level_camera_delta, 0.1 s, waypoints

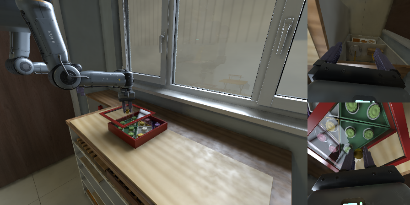R -168 357 818, -1 100 0, -93 -1 -37, 27. L -624 335 1137, 0 100 0, -67 0 74, 94. Base. Camera 1206, 0 35 94, 100 -1 0

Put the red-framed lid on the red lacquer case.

R559501445499499499490 L500500500 B500500500
